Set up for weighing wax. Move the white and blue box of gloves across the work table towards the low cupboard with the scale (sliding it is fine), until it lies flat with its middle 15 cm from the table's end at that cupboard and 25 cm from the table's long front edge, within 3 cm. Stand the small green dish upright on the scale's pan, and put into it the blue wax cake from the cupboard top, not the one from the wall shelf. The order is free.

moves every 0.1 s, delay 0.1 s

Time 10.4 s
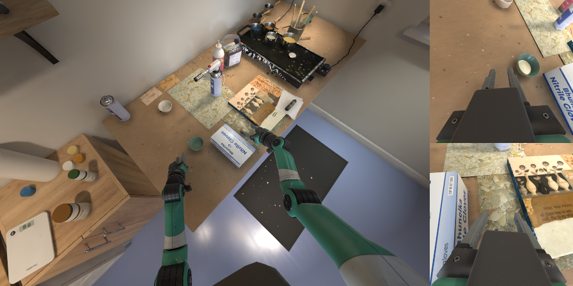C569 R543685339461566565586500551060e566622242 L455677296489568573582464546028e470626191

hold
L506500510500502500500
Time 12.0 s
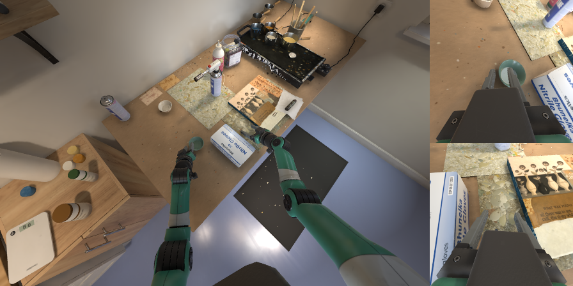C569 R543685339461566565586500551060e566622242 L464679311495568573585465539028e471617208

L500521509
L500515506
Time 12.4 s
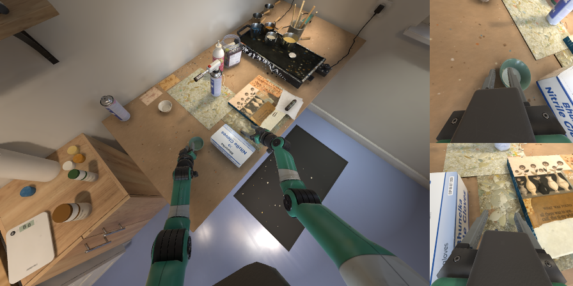C569 R543685339461566565586500551060e566622242 L464684314495568573585464539028e471611216

L500501500500500500472
hold
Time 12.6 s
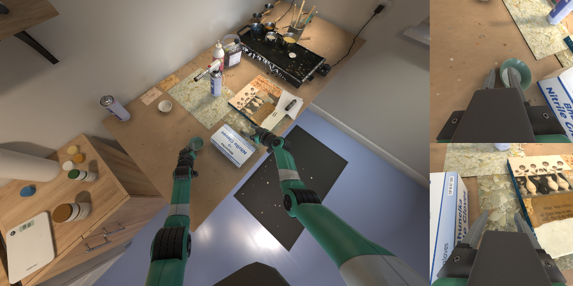C569 R543685339461566565586500551060e566622242 L464685314495568573585464539028e471610216

hold
hold
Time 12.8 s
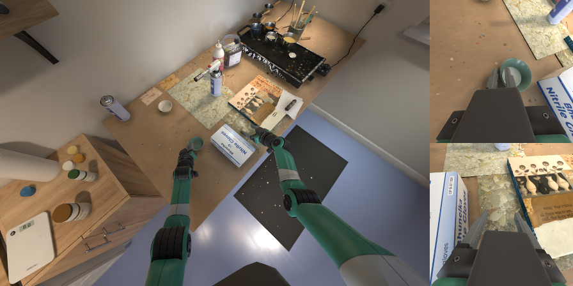C569 R543685339461566565586500551060e566622242 L464685314495568573585464539008e471610216

hold
hold
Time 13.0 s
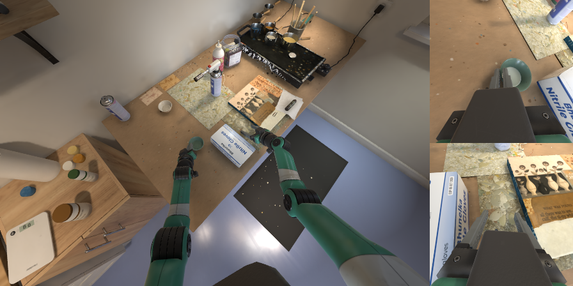C569 R543685339461566565586500551060e566622242 L464684314495568574585464538005e471610216

L499499500
L498488499
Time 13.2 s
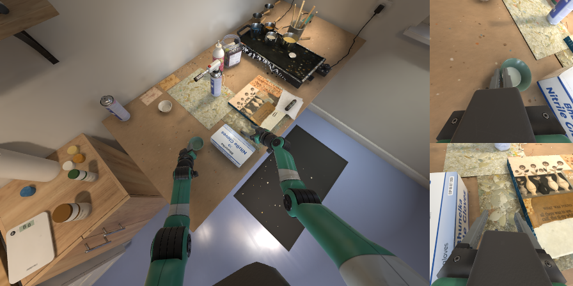C569 R543685339461566565586500551060e566622242 L464684314495568574585464538005e471610216

L497475498
L491461494
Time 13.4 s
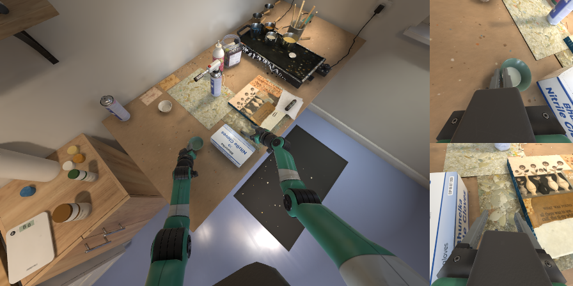C569 R543685339461566564586500551060e566622242 L464682313495568573585465539005e471613213

L483451487
L478451484
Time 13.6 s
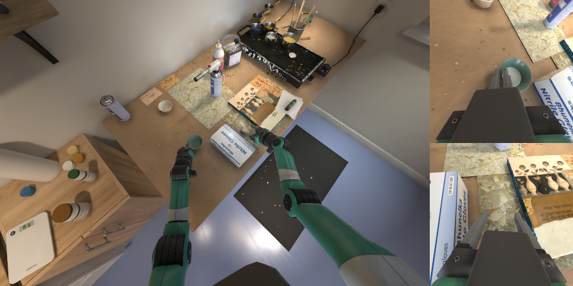C569 R543685339461566564586500551060e566622242 L462675312495568573585465539005e470617208

L478456484
L484470489
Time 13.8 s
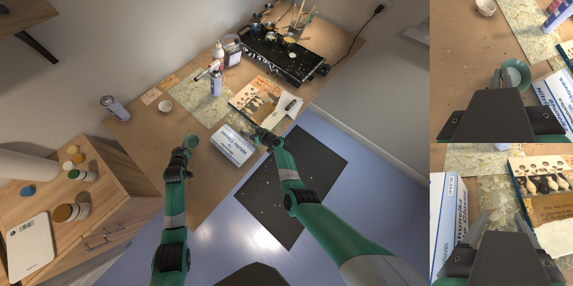C569 R543685339461566564586500551060e566622242 L459669310495568573585465539005e470618206

L491483494
hold
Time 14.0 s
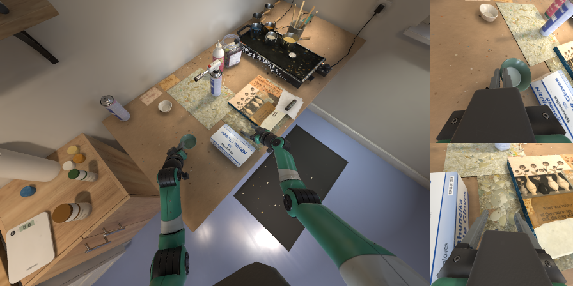C569 R543685339461566564586500551060e566622242 L456664308495568573585465539005e469620202

L498497499
hold
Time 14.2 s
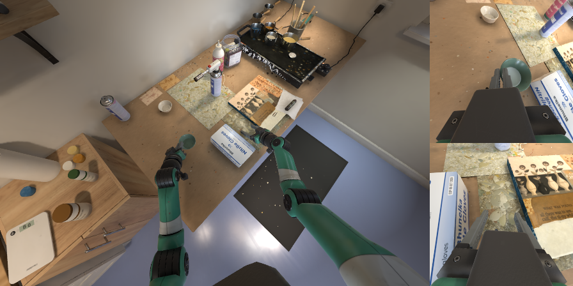C569 R543685339461566564586500551060e566622242 L456664308495568573585465539005e468620202

hold
R494500495500499500500 L505497487502501500500
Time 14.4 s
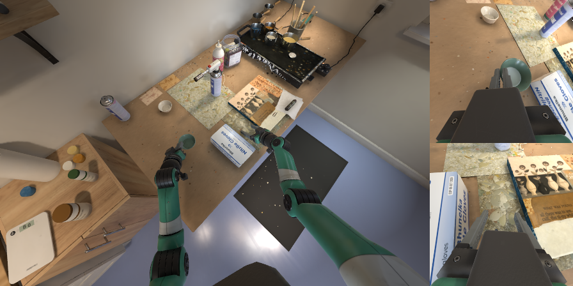C569 R543685339461566565586500551060e566622242 L456663308495568573585465539005e468620202

R487500488 L511495473505502500500
R481500478500501500500 L517494456508503500500
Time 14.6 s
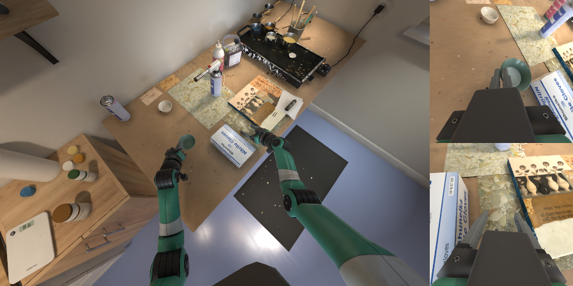C569 R541685338461566564585500552060e565623241 L457663305495567574585464537005e469622198

R477501470500503500500 L521493445511504500500
R475500466501505500500 L524494439511504500500
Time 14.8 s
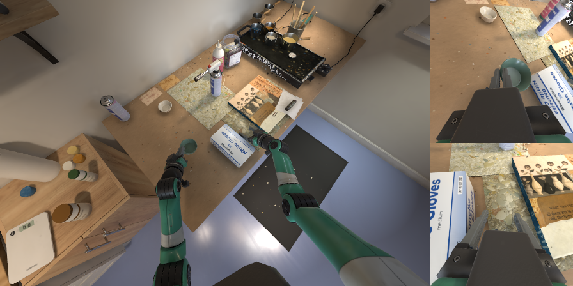C569 R538684334462566565586500551059e564625236 L460662297497563578586462534005e471627189

R471501462500506500500 L525497435509505500500
R465500461500506500500 L525500434505505500500
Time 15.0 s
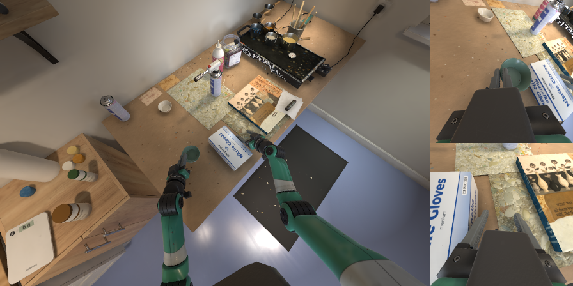C569 R534685328464566566587500548059e563627229 L464661287498558581587461530005e473630177

R458500462501506500500 L525503434502505499500
R451500465501505500500 L525506433499505499500
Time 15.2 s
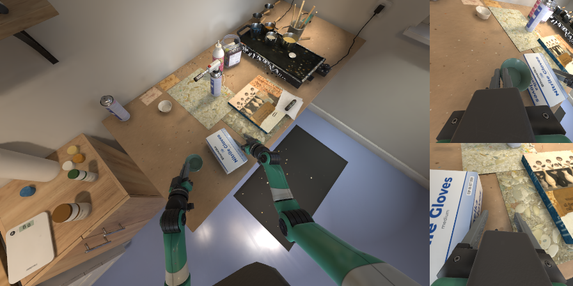C569 R528685322466566567589500546059e561629223 L468661277501557582588460527005e474631165

R445500468 L525509433496505499500
R440499472 L525513432492505500500
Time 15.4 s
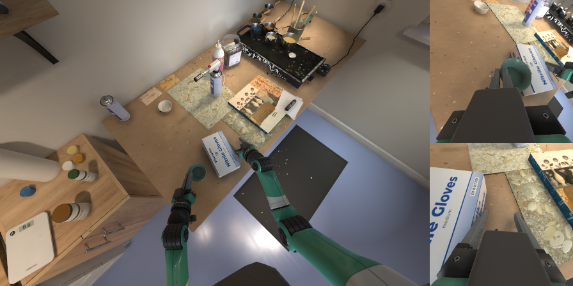C569 R520685317468566568590499543059e560629219 L472663266503558582588460525005e475630155

R437499475 L524516433489505500500
R436499478 L523518436489505500500
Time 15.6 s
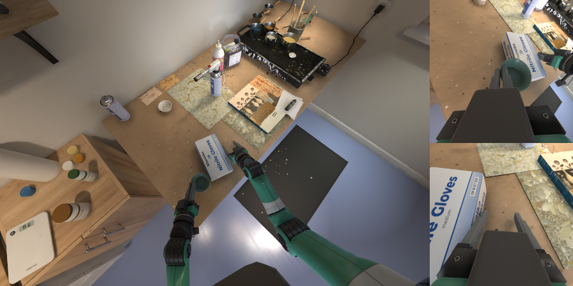C569 R511685313468566568590499543059e559629219 L476665256505562578589461525005e475628146

R436499479 L521520440492504500500
R437499481 L518518450
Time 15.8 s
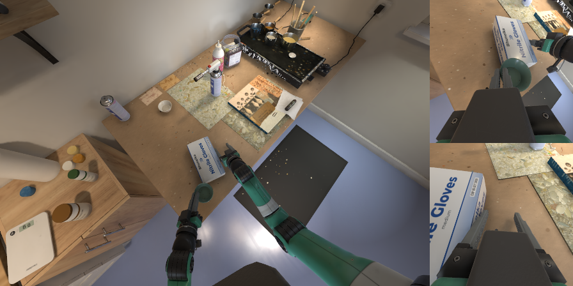C569 R501685310468566568590499543059e556629220 L479668246507566575589463525005e474626139

R439499482 L514515462498503500500
R443500483 L509509476
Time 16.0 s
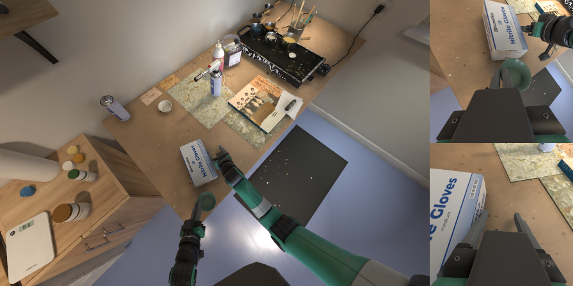C569 R494685307468566568590499543059e554629220 L481670240507567574590463525005e473625135

R447499484
R454500486
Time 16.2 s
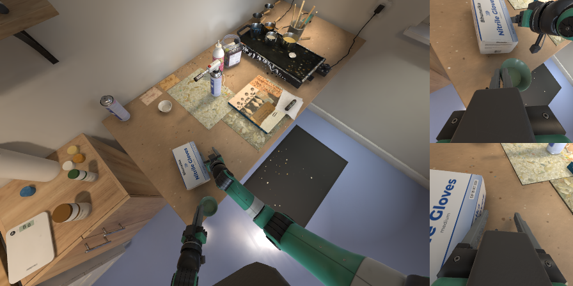C569 R485685305468566568590499543059e549627222 L483671237508567574590463524005e470623132

R462500488
R474500492 L500501500
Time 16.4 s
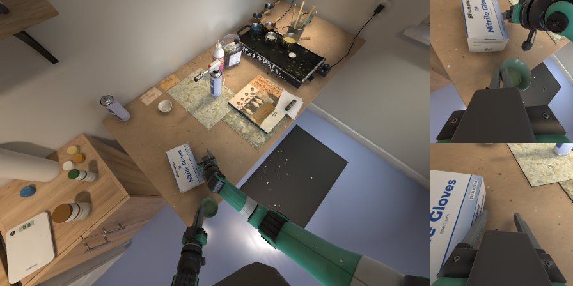C569 R478685303468566568590500543059e544626224 L483672236508567574590463523005e470622131

hold
R494500498
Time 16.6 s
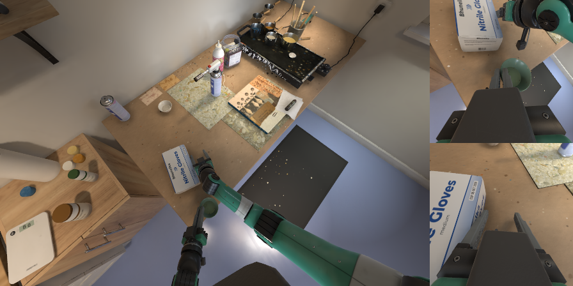C569 R474685301468566568590500543059e540624225 L483672236508567573590463523005e470622131

hold
R499500500500501500500
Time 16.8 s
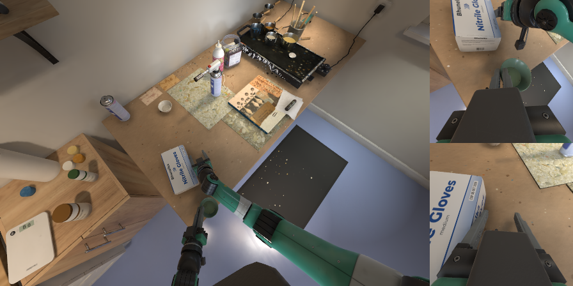C569 R473685301468566568590500543060e540624225 L483672236508567573590463523005e470622131

hold
hold
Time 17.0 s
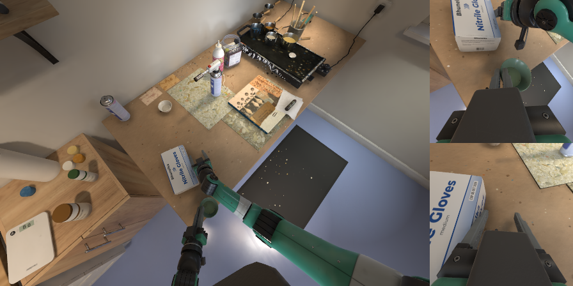C569 R473685301468566568590500543060e540624225 L483672236508567573590463523005e470622131

R500500500
R501498501
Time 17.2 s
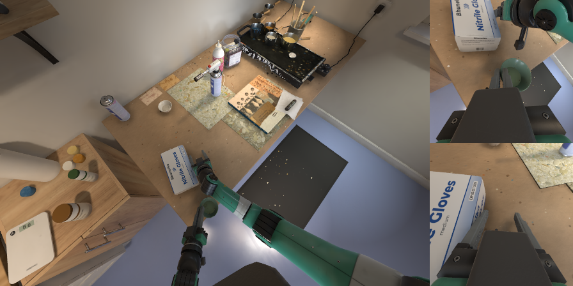C569 R473685301468566568591500543060e540624225 L483672236508567573590463523005e470622131

R506488503
R511474505
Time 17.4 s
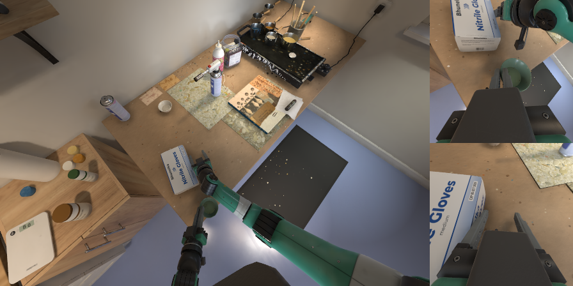C569 R473684301468566568591500543060e540624225 L483672236508567573590463523005e470622131

R514458506501500500500
R515447505503499501505
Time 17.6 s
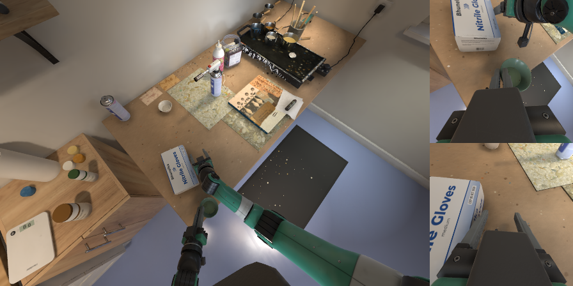C569 R476679302468566569591500542060e543625224 L483672236509567573590463523005e470622131

R521443506505495503500
R530445507507492504508
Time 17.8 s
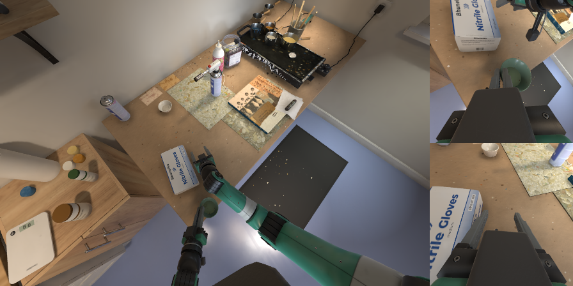C569 R477672303467564569590500543060e544626223 L483672236509567573590463523005e470622131

R539450508508489504500
R541455508508488504500
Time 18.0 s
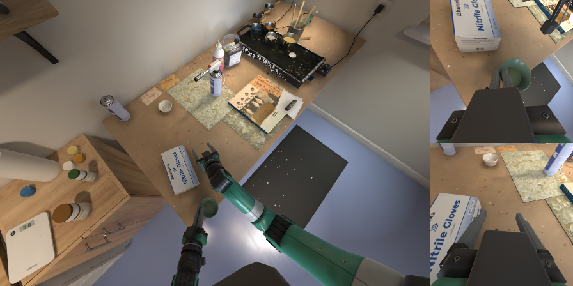C569 R482663304463561570588500547068e549628221 L483672236509567573590463523005e470622131

R536463507508489504500
R529472505507492504500
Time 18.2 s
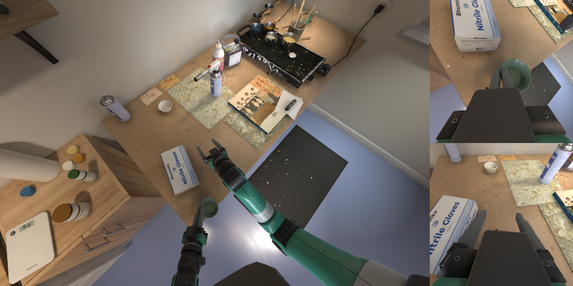C569 R490655305455557569584500554068e556629217 L483672236509567573590463523005e470622131

R518482503505495503500
hold
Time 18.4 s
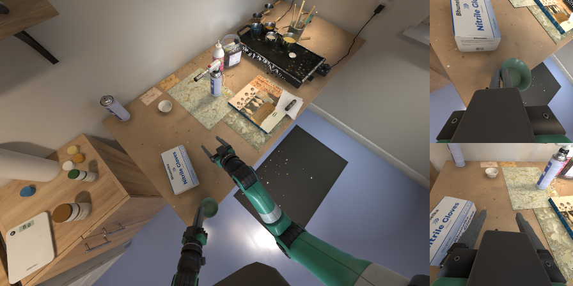C569 R493652306452554569582500557068e558630216 L483672236509567573590463523005e470622131

hold
hold
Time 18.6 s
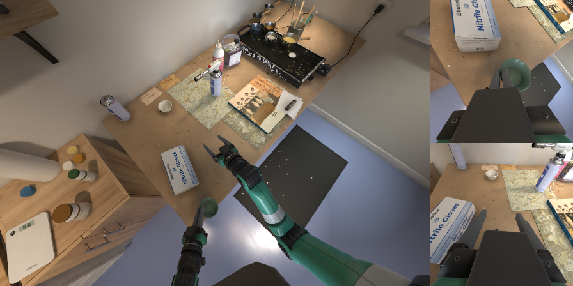C569 R494651306451553569582500558068e559630215 L483672236508567573590463523005e470622131

hold
hold
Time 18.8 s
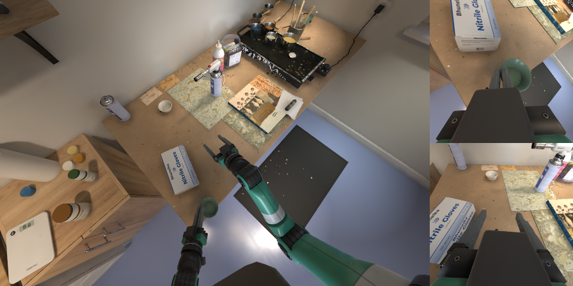C569 R494651306451553569582500558068e559630215 L483672236508567573590463523005e470622131

B500502500
B502506501
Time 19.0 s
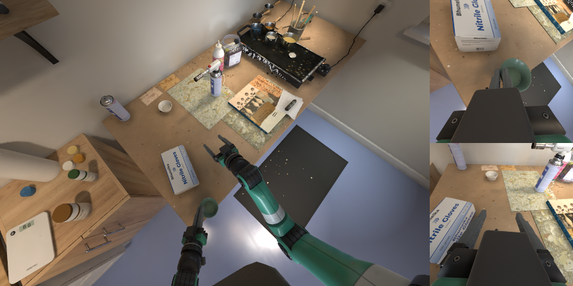C569 R494651306451553569582500558068e559630215 L483672236508567573590463523005e470622131

B503511502
B505517502
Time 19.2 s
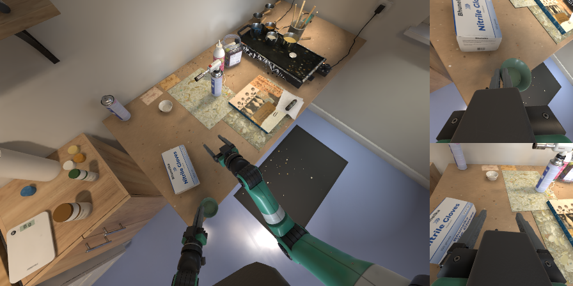C569 R493651311452553570582500557068e557630219 L481672241509567573590463523005e467623135

B506524502
B508530503
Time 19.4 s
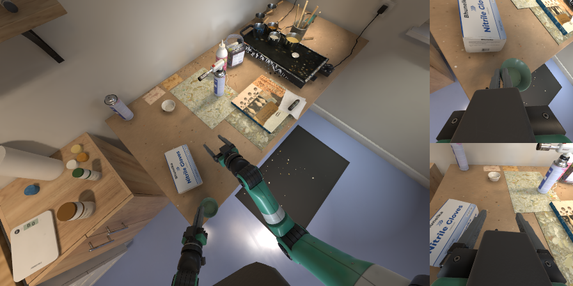C569 R493652309451553570582500557068e557631217 L481673239509567573590463523005e467624133

R499500500 B510535504
B512540505
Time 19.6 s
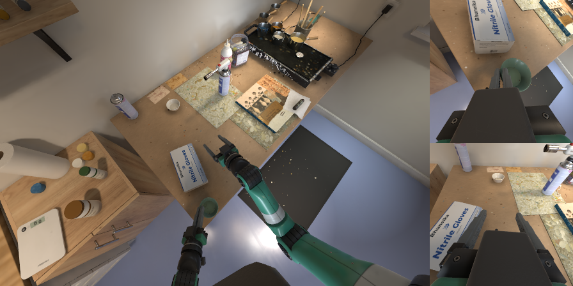C569 R495650311452553570582500557068e561629219 L483671241509567573590463522005e471622136

B513545505
R499500500 B513550505
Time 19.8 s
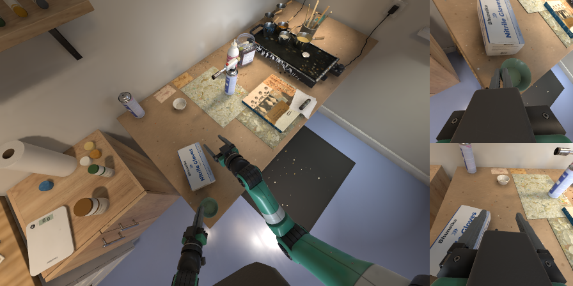C569 R492650312451553569582500558068e559630220 L481672242508567573590463523005e470622137

B514554506
B516558506
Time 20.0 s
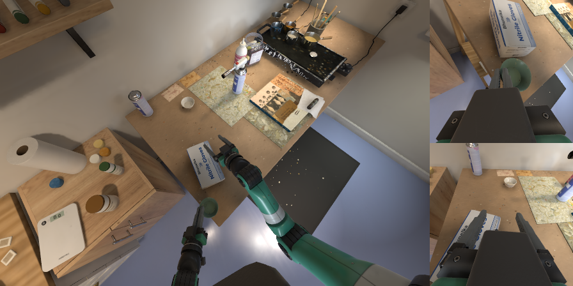C569 R493647311450553569581500558068e561626220 L482668241508567573590463524005e473619136

B517561507
B518564507
